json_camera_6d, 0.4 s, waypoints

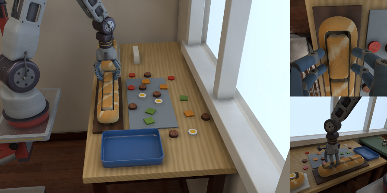R -176 -100 1446, 0 84 54, 100 -5 7, 52, tips 18 -34 147, 18 34 147, -18 34 147, -18 -33 147. Base. Camera 779, 0 -84 -54
{"arm": {"position": [-0.176, -0.100, 1.446], "rotation": [-0.086, -0.535, 0.841, 0.996, -0.049, 0.070], "gripper": 0.052, "thumb": [0.018, -0.034, 0.147], "index": [0.018, 0.034, 0.147], "middle": [-0.018, 0.034, 0.147], "ring": [-0.018, -0.033, 0.147]}, "base": [0.000, 0.000, 0.000]}

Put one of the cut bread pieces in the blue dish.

{"arm": {"position": [-0.176, -0.100, 1.446], "rotation": [-0.095, -0.534, 0.840, 0.996, -0.054, 0.078], "gripper": 0.033, "thumb": [0.018, -0.025, 0.147], "index": [0.018, 0.025, 0.147], "middle": [-0.018, 0.025, 0.147], "ring": [-0.018, -0.025, 0.147]}, "base": [0.000, 0.000, 0.000]}
